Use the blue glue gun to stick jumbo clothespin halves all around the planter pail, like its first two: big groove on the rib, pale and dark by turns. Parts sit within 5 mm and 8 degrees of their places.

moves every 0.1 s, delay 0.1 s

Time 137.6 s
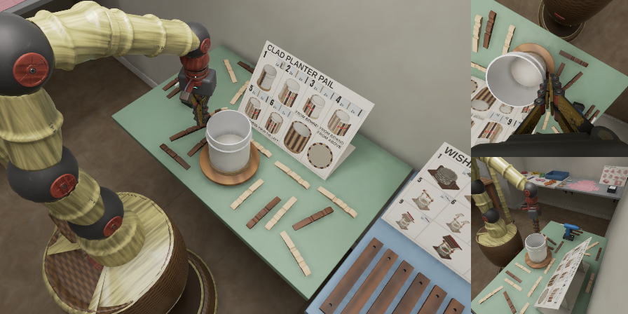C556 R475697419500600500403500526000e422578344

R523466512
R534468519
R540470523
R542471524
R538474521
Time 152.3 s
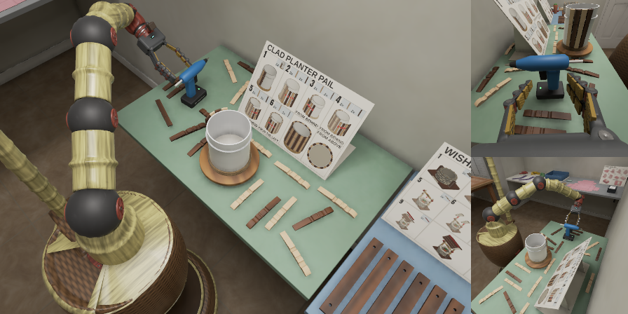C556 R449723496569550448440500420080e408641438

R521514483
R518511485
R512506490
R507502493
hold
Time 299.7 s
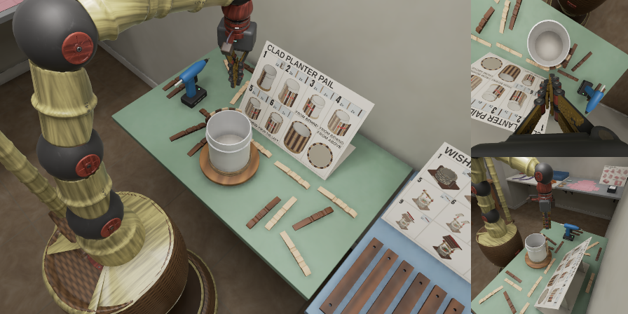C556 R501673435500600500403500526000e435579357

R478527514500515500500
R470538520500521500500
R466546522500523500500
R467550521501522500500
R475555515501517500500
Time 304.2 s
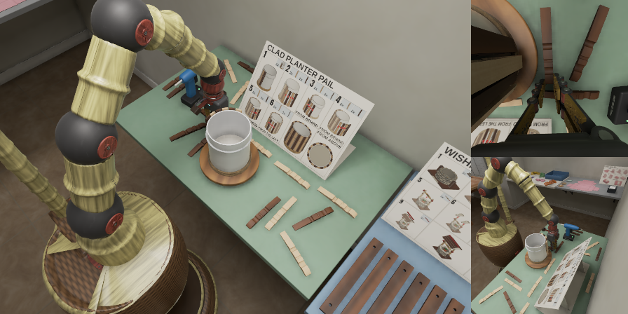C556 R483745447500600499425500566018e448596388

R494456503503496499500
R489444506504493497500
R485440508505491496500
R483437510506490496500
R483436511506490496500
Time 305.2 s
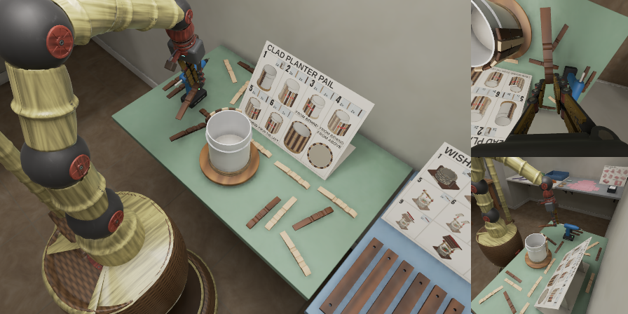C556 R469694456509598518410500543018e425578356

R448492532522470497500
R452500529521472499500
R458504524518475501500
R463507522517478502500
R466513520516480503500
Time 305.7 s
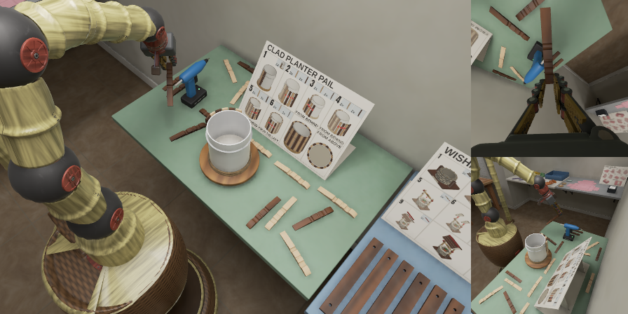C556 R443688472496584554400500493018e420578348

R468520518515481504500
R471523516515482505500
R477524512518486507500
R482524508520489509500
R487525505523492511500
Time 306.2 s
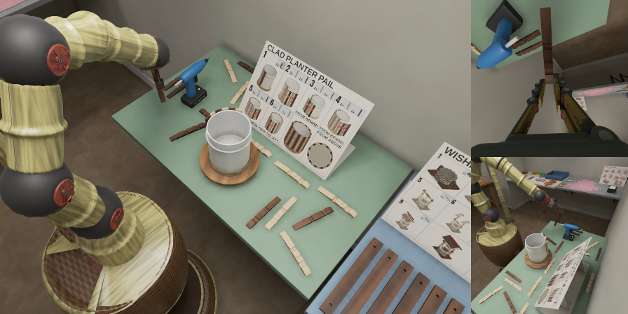C556 R427699482471566569407500462018e423588355

R493525502529495514500
R500524498532499516500
R504518496528501513500
R504512496519501509500
R503505496510501505500
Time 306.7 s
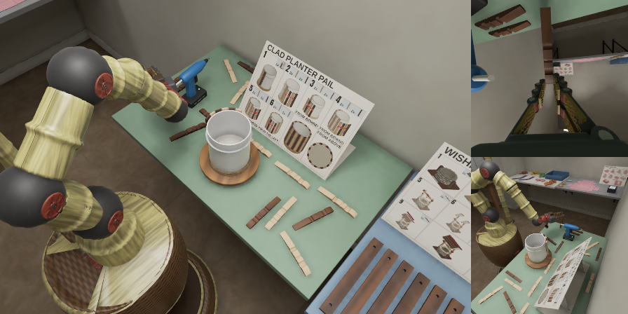C556 R424711483455520587411500454018e431611368

R501502497
hold
hold
hold
hold
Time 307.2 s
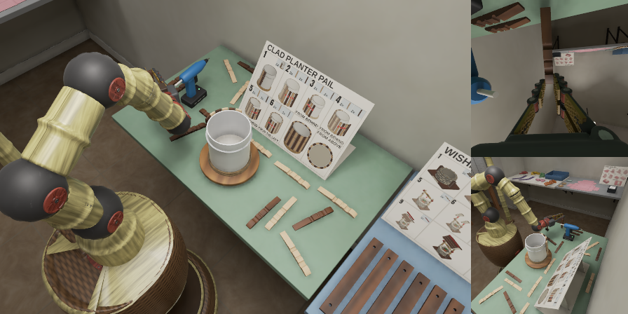C556 R424713483455510589411500455018e433616372

R501502497
R501507495
R503509491500500499500
R506508488499500499500
R509506482496500498500
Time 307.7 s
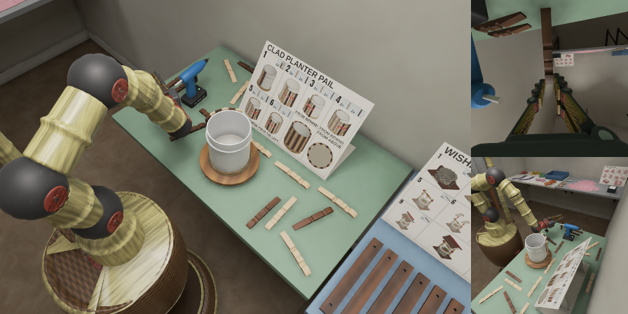C556 R425716481455511589411500455019e434618372

R511508476493500497500
R513510473489500495500
R513513471486500493500
R513515472485500492500
R512517474484500492500
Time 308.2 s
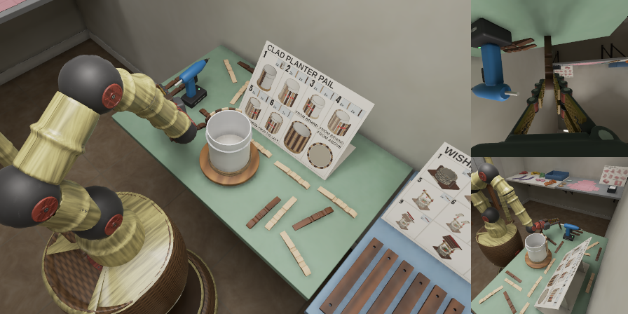C556 R432720469457528586411500455019e434612365

R510519479483500491500
R508518483482500491500
R506517487482500491500
R505516489483500491500
R504516491483500491500
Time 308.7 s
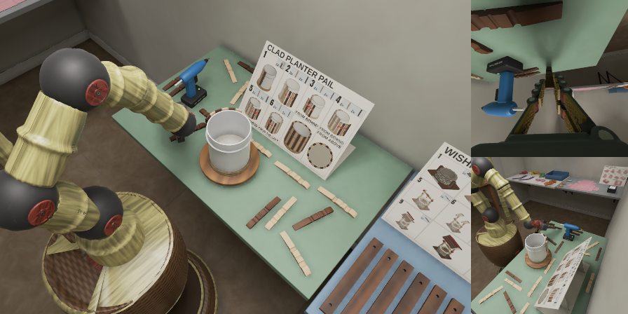C556 R436730460463558573411500455019e431604359

R503515492483500492500
R503513494483500491500
R502512496483500491500
R501511497483500491500
R500510498484500492500
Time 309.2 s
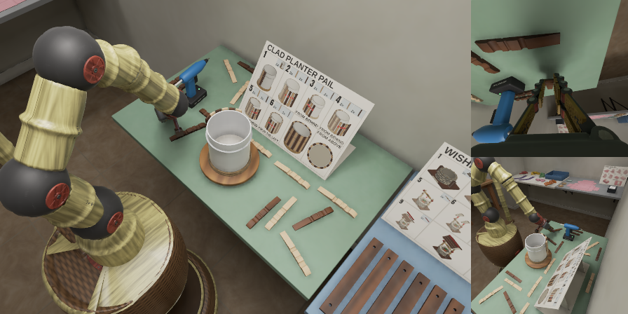C556 R437738457474582552411500455019e430597365

R500509498484500492500
R500508499483500492500
R499506500484500492500
R499506501485500492500
R499505500486500492500
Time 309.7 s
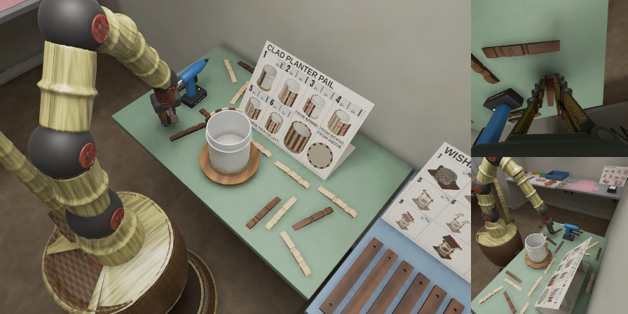C556 R437743457486596526411500455019e430591380

R500504499488500493513
R500501499493500496500
hold
hold
hold
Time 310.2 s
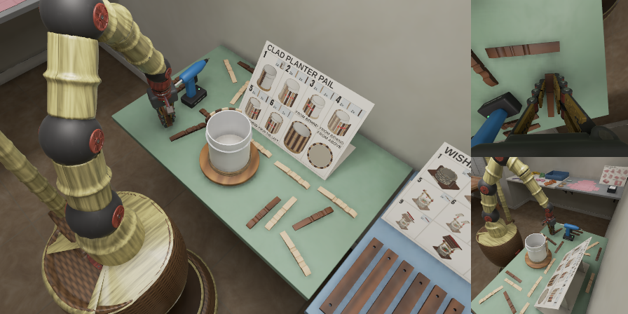C556 R437745458494599513411500455019e428591388

hold
hold
hold
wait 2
R501492498
R500484497499500499540
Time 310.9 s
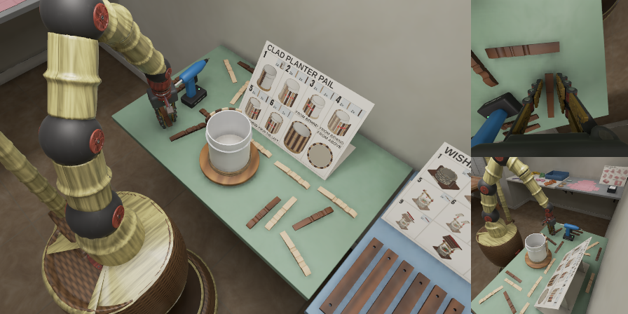C556 R437745457494599512411500455032e428591388

R492473495493497497540
R483468496486494493540
R479469506476490485540
R480474519468486478540
R490478533467486476540
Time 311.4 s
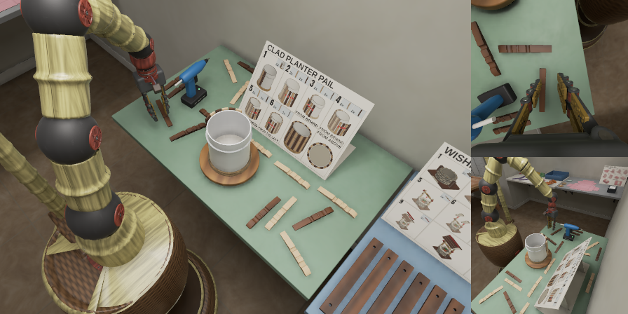C556 R431731458508599488416500445041e422589388

R500482540471488477535
R509483543475489478500
R515483547478489479500
R520485550480489480500
R524488552484491481500
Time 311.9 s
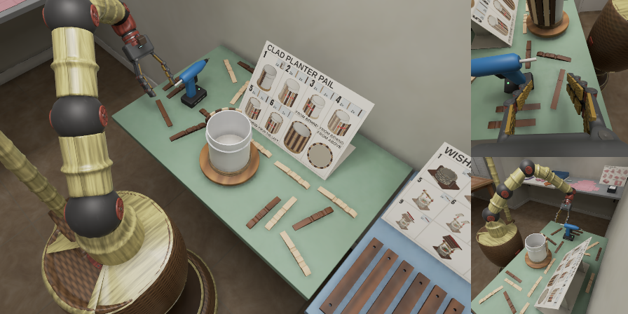C556 R432723478546576453429500430080e409615421

R526490548487492484500
R522492536491494488500
R515495522495496491500
R507496509
hold
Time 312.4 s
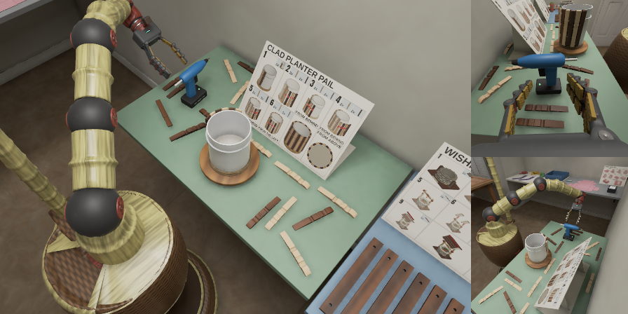C556 R443719501567551446437500422080e406644439

hold
hold
hold
hold
R503501496500499500500
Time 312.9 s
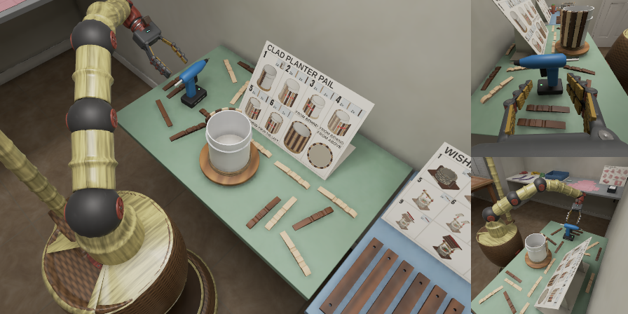C556 R443719501568550446438500422080e406645440

R508504492
R515508487
R520512483500499500500
R523515481
R523515481
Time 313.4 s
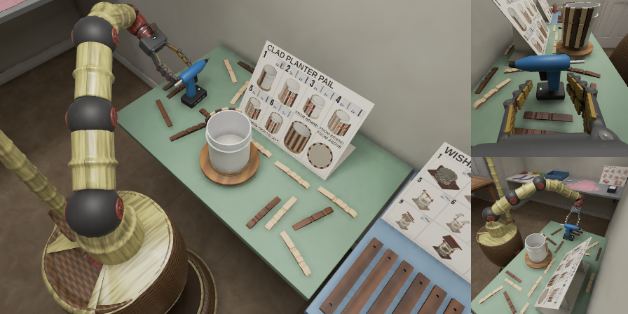C556 R450724496569550447439500421080e409642438

R521513483
R517511485
R511507489
R507503493
hold
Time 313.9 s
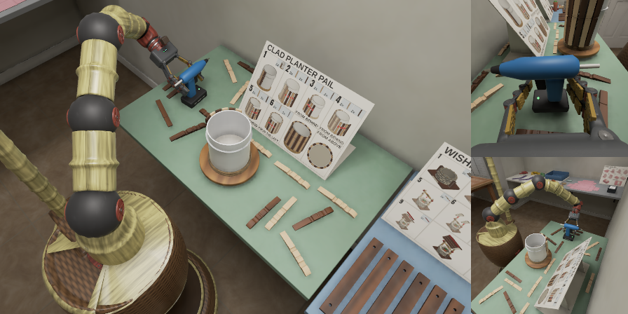C556 R459730489569550447439500421080e414638436

hold
hold
R500498499500500500482
hold
hold
R500498498
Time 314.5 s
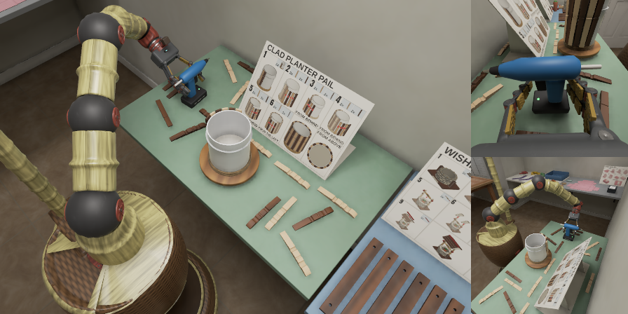C556 R460731489569550447439500421080e414638436

hold
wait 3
R500498498500500500491
hold
hold
hold
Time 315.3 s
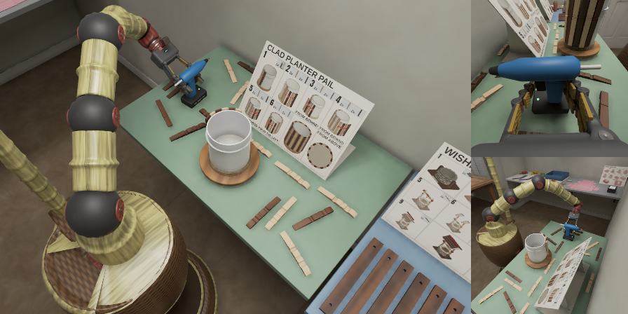C556 R460731488569550447439500421062e414638436

hold
hold
hold
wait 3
R500494499
R500490498
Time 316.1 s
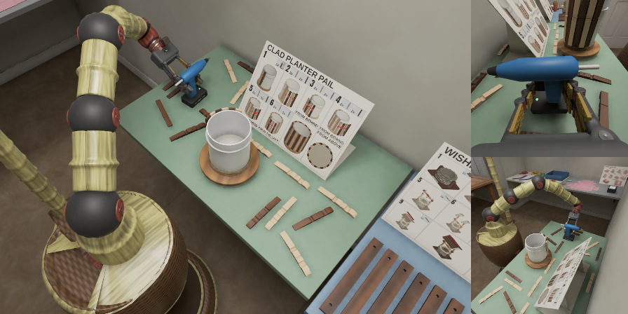C556 R460730488569550447439500421053e414638436

R498483491500502501500
R496480481500504501500
R493481468499508501500
R490485457498511501500
R489489451498513502500
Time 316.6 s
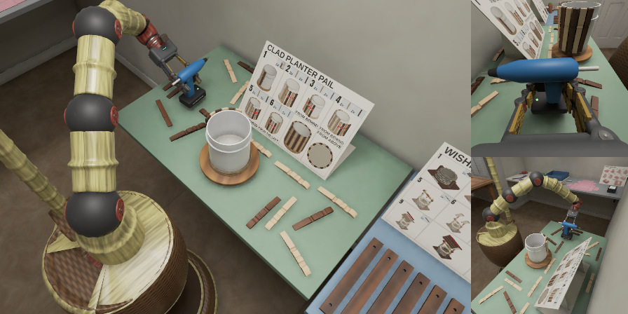C556 R459725484566550445436499423053e415631432

R488490449498514502500
R488490448498514503500
R488489448497514503500
R488489447497514503500
R487490447498515503500
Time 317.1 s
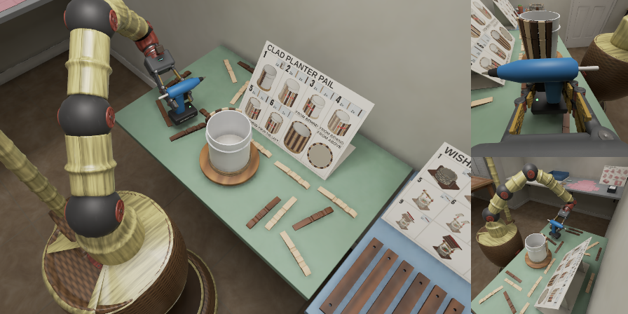C556 R453720458550550430421494439053e418618423

R487490448498515503500
R488490448498514503500
R488490448498514503500
R487490448499514503500
R488490450499514503500
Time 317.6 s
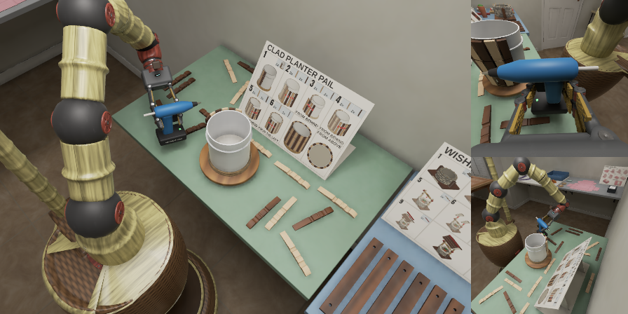C556 R446716431529550418409488460053e422606411

R489491454499513503500
R492492465499510502500
R494494477499507501500
R497497489499504501500
R499498496
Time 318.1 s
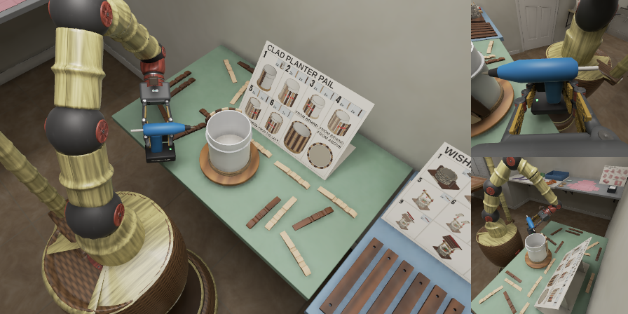C556 R440712408508550414403483481053e425598400

hold
hold
R503498498
R508499498
R513500498
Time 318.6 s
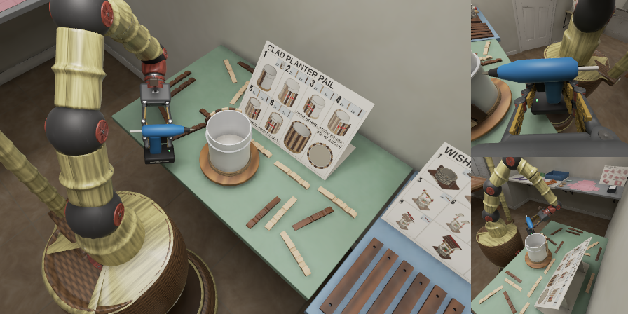C556 R441712407507549413403483482053e426598400

R515500498
R513500498
R510499498
R505499499
Re501499506
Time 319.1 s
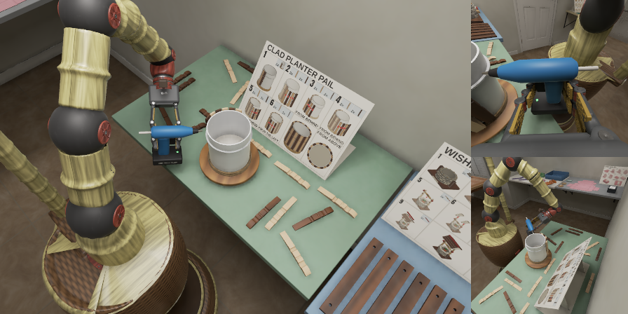C556 R447713407507549413403482483053e429599400

hold
R500498499500500500495
hold
hold
hold
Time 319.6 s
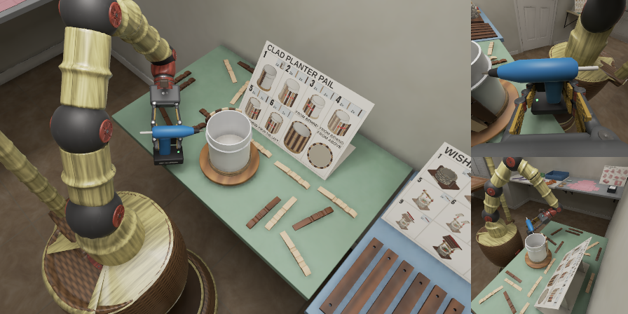C556 R448714407507549413403483483053e430599401

hold
hold
hold
R500501498
R500504498
R500507498
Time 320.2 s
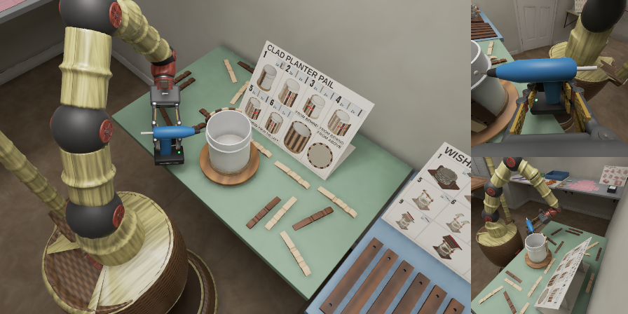C556 R447714407507549413403483483049e430599401

R500508499
R500509499
R500509499
R500508499
R500506499501500500504
